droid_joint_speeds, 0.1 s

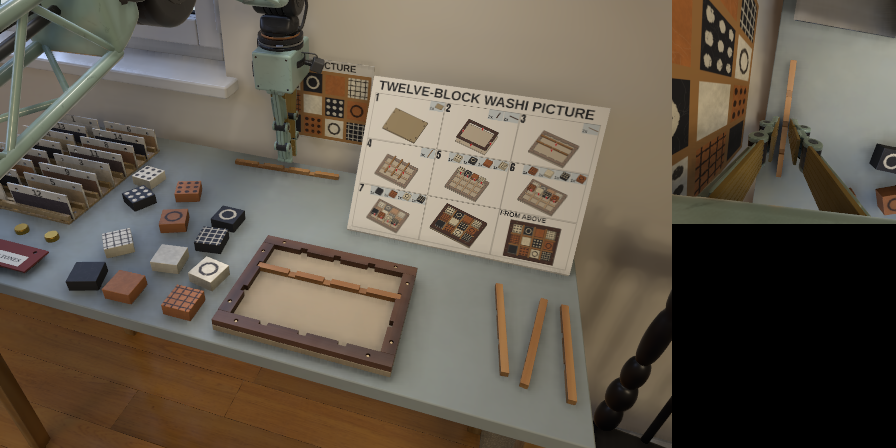R joints -3 73 37 -1 68 92, 1132 64 58, 4 -1 -100, -100 -4 -4, 19. Torso joints 143. Camera 193 -326 614, 77 22 -60, 30 -96 3

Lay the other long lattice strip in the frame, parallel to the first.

[0.00, 0.00, 0.00, 0.00, 0.00, 0.00, 0.89, 0.000]
